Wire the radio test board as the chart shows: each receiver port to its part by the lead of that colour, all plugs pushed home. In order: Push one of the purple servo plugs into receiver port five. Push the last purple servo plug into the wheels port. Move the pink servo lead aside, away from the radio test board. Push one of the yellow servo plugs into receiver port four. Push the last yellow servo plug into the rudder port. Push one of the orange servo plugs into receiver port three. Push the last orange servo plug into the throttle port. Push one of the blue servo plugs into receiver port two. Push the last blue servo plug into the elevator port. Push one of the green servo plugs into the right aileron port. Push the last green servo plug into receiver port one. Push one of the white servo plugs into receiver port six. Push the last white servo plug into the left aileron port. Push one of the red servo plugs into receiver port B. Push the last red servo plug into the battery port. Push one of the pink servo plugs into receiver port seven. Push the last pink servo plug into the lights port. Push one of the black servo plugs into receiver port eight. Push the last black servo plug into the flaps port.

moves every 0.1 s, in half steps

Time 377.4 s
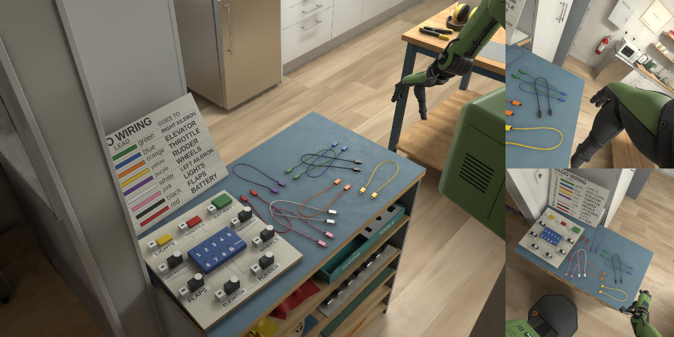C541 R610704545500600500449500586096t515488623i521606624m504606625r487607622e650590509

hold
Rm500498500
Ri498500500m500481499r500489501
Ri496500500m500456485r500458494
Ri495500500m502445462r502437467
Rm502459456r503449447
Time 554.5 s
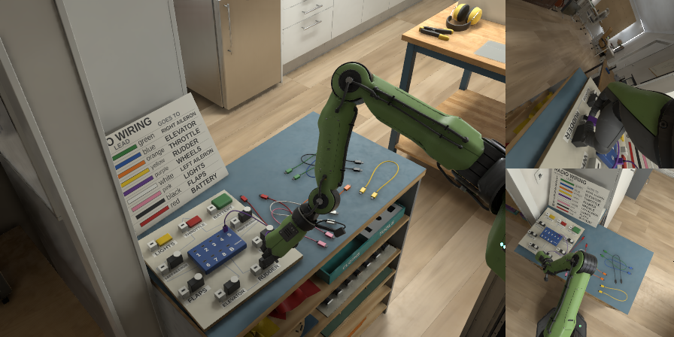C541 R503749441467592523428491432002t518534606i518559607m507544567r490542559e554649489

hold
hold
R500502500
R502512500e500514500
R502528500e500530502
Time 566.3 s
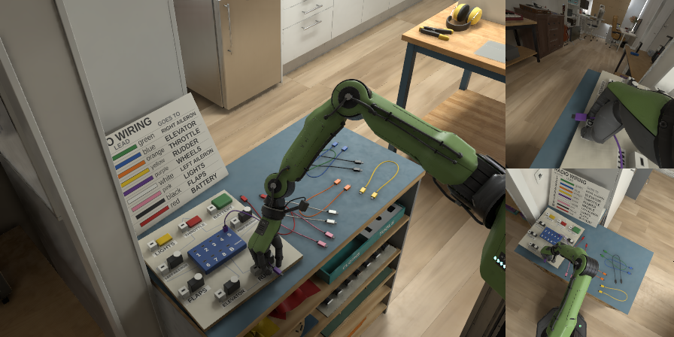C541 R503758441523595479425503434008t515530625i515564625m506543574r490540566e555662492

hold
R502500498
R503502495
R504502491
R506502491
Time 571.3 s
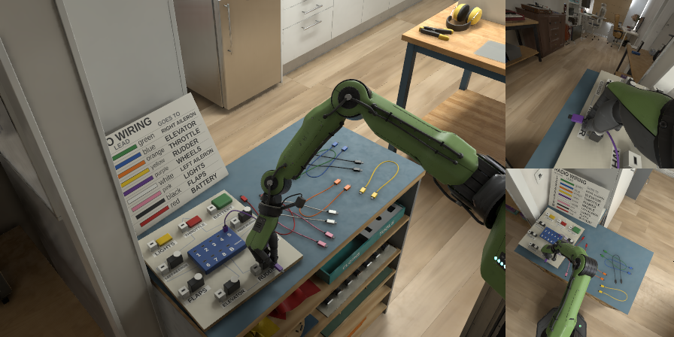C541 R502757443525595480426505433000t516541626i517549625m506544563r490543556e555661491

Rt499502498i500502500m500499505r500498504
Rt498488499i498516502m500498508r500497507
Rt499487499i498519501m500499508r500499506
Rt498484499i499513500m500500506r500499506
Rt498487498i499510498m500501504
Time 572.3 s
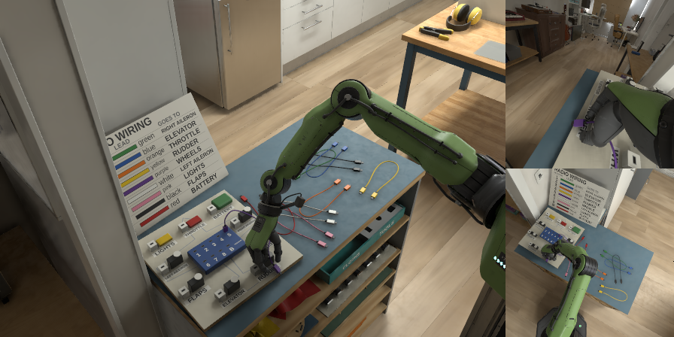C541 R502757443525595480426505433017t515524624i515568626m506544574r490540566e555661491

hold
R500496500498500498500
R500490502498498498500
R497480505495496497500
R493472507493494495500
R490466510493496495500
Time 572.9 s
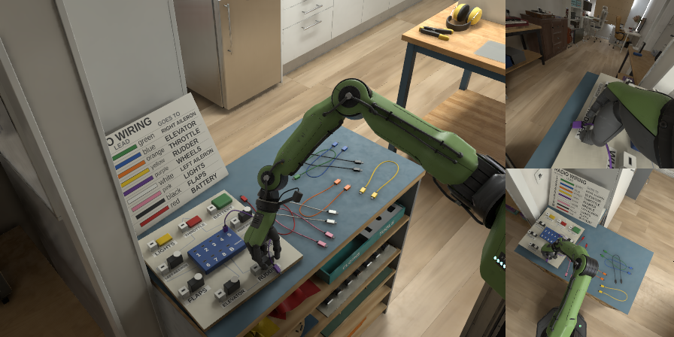C541 R502753444527593477428504431017t515524624i515568626m506544574r490540566e556661492

R488464511495496495500t500501500
R491472508497496494500
R496484503
hold
hold
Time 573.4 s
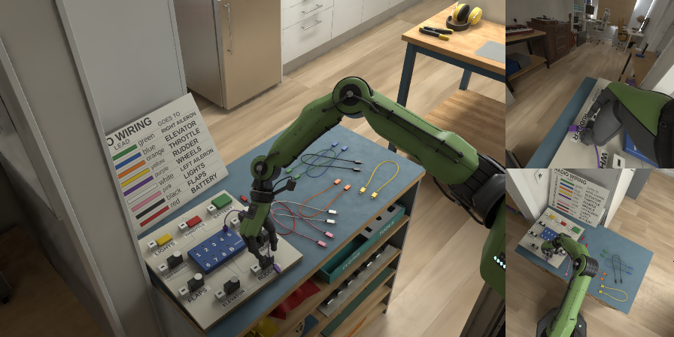C541 R500747445531592475430504429016t515525624i515568626m506544574r490540566e556660491

R502502500500498502500t500501500i500499500
R511510494500492508500t500502500i500498500
R518520488499486515500t500506499i500493499m500500499r500500499
R522526488501484518500t500501500i500499500m500500499r500500501
R520530488503486518500t500506499i500494499r500500499
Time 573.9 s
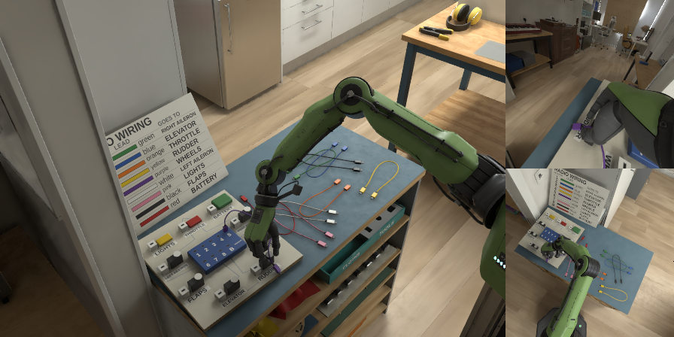C541 R503751444525594478436499423010t515529624i515564625m506544574r490540565e557661493

R515528491504494511500t500501500i500499500m500500501r500500501
R507526497503500507500t500503499i500496499m499500500r500501500
R504520499505504505500t500499501i500501501m500500501r500500501
R502516500t500502500i500497500m500500499r500500499
R502508500502502502500t500507498i501493498m500500497r500500497
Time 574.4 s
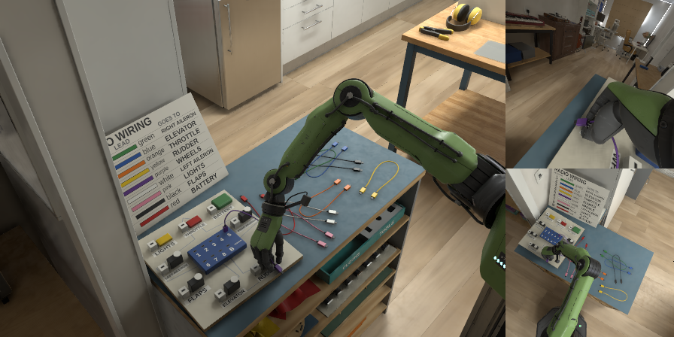C541 R504757443518597482437497423007t515531624i516562625m506544574r490540566e557663494

Rt500499500i500501500m500500501r499500500
Ri499504501r500500501
R500500500i499506501
Ri500503501m500500502
Ri500501500
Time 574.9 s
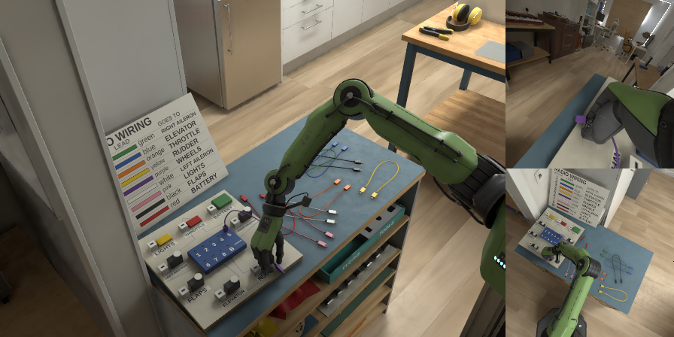C541 R505757443518597482437497423009t515530624i515564626m506543574r490540566e557663494

hold
hold
hold
hold
hold
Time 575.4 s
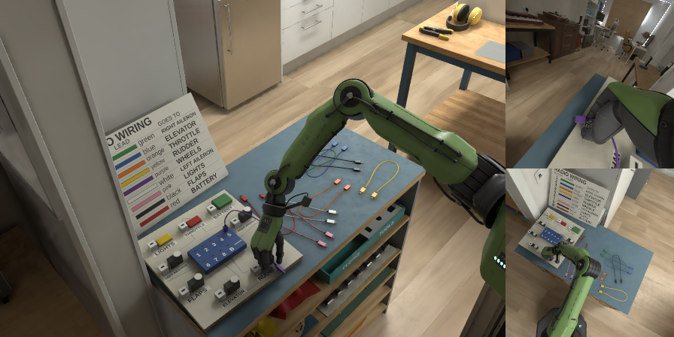C541 R505757443518597482437497423009t515530624i515563625m506543574r490540566e557663494

hold
R502498498
R503496495498498498500m499501502
R505494495
R503494495
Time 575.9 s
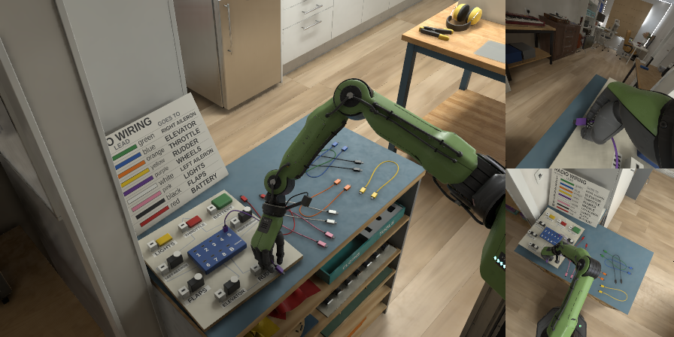C541 R505757442519596481437497422009t515530624i515564626m506544576r490540566e557663494

R501496496500500498500m500500499
R502498498
hold
hold
hold
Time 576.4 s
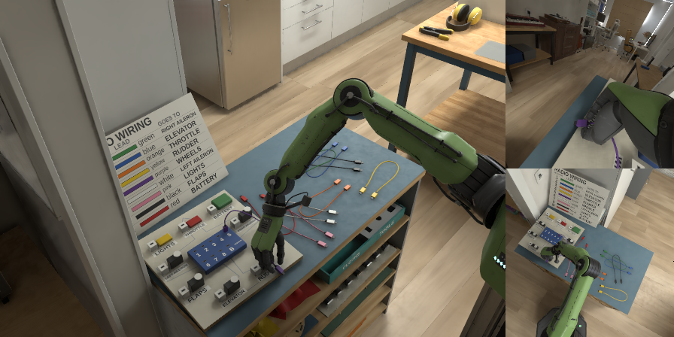C541 R505756442520596481437497422009t515530624i515564626m506544575r490540566e557662494

hold
R504502497
R506504497
R506504497
hold
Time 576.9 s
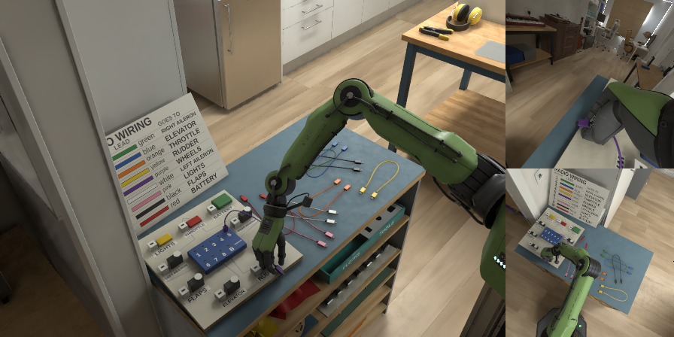C541 R506757441520596481437497422009t515530624i515564626m506544575r490540566e557663494

hold
hold
R500500500t500504500i500495500
R500502500
Rt500504500i501494500
Rt500504500i501494500
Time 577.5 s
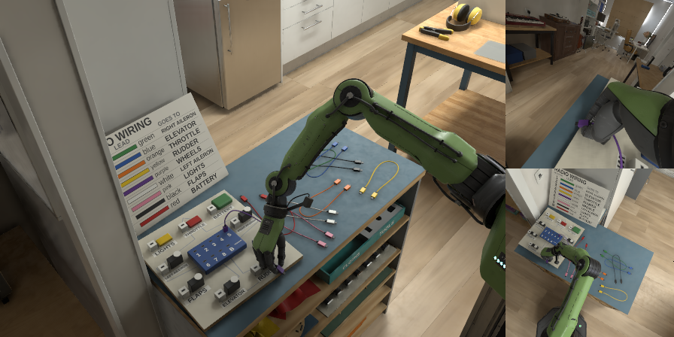C541 R506757441519596481437497422004t515533624i516559626m506544575r490540566e557663494

Rt500501500i500498499
R500498500t500507498i501492497m500500498r500500499
R500494500498498498500t501513496i502486495m500500497r500500497
R500490500496498499500t501516495i503484495
R500484500495496497500m500500497r500500497
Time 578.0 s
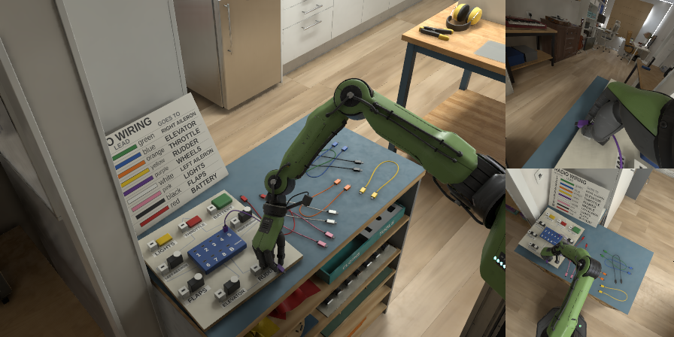C541 R506756441520596479438496422002t515534624i517557626m506544572r490540563e557663495

R500476500495494495500m500500497r500500497
R498470500493494493500m501500497
R498470500493494493500m501500497r500500497
R500480500
Rm500500497r500501497
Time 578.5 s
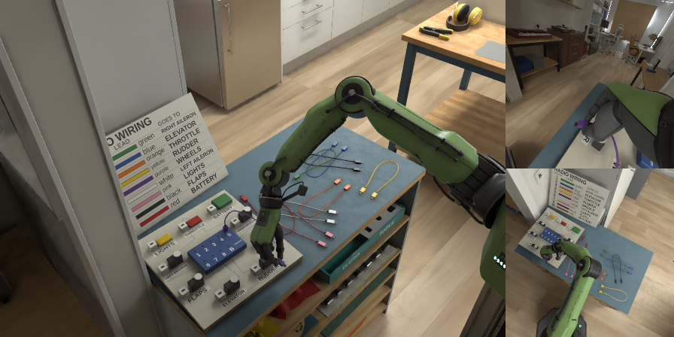C541 R506750441525594476441495419002t515534624i517557626m507544568r490540559e558662494

hold
Rm500500497r500501498
hold
Rm500500497r500501499
R500496500
R500484500e500484500
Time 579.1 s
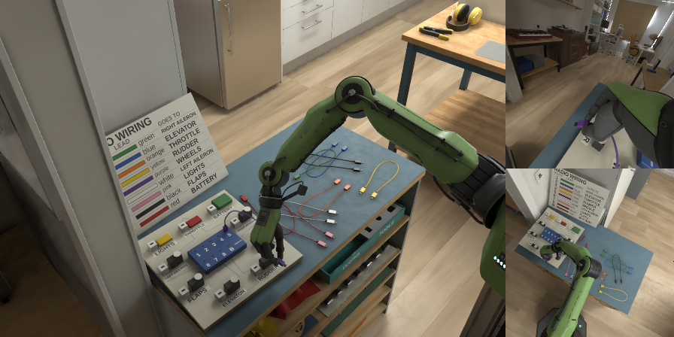C541 R506749441526594476441495419002t515534624i517557626m507544563r490542556e558661494

R500466500e500466500
R502450500e500452500
R504442499e500450500
R502442500e500450500
R502448502e500452500
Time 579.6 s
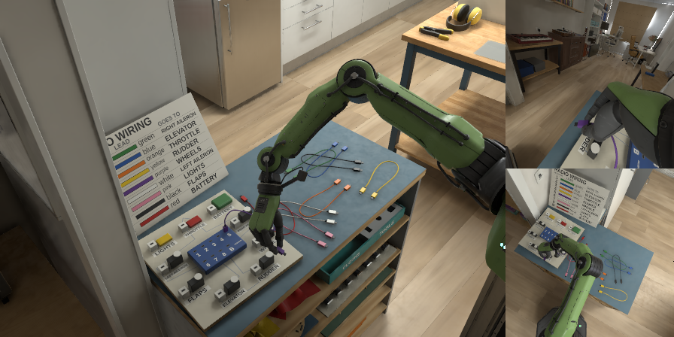C541 R506738441526593476442495419002t515534624i517557626m507544563r490542556e558650494

R502458502e500456500
R504470501e500464500
hold
hold
hold
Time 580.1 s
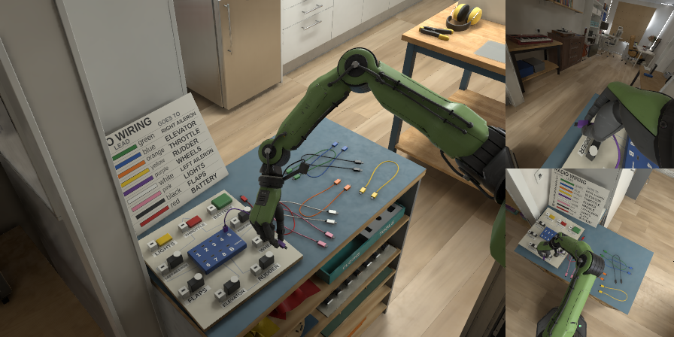C541 R506732442526594476441495419002t515534624i517557626m507544563r490542556e558643495

hold
hold
R490484512506492497500
R481470526507482497500
R479474529503478507500
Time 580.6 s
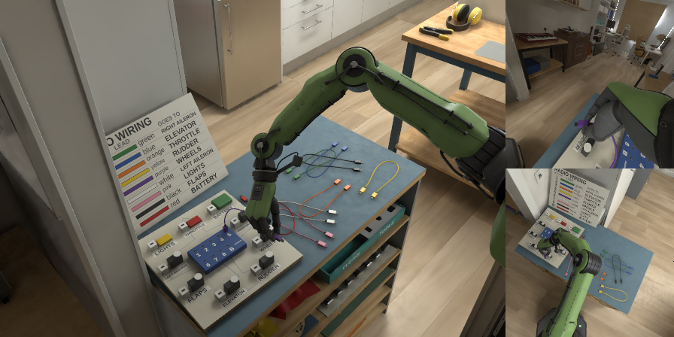C541 R504728445528594481448499415002t515534624i517557626m507544563r490542556e556641492

R486488521496480521500
R490502510492488530500
R488510500493494536500
R486516489497500537500
R482520483501506536500
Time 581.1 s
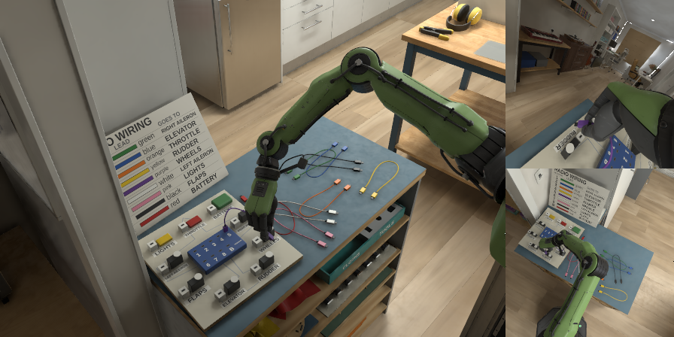C541 R499730446502598479457482412002t515534624i517557626m507544563r490542556e561645498

R482524481505510536500
R484522483509512535500
R487520484512514532500
R489518488516514531500
R493514493518516531500
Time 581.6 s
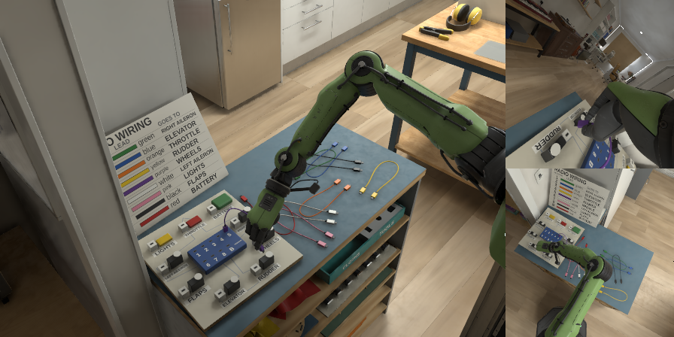C541 R494735443471595491453478414002t515534624i517557626m507544563r490542556e564650502

R498510498518518529500
R503508504519520527500
R506506509521520526500
R511500512521522524500
R516496517521522522500
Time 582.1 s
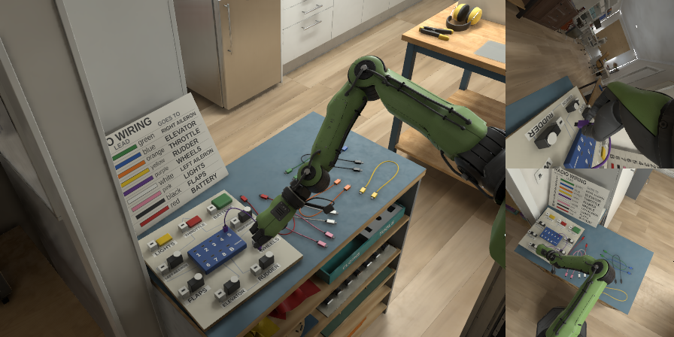C541 R495736445452587512444480419002t515534624i517557626m507544563r490542556e567655506

R519492525520524521500t503515495m500501500r500501499
R524492530518528519500
R523494534512530518500
R519500535505532515500
R510514533502528512500
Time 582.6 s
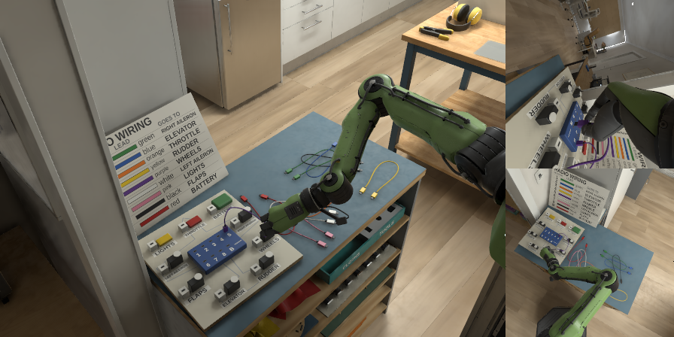C541 R500734453445576535429480433002t516534624i517557626m507545563r490543555e577672512

R500526522503522507500
R492538514509514502500
R488542511516506499500
R480542514516502497500
R476536521510500498500
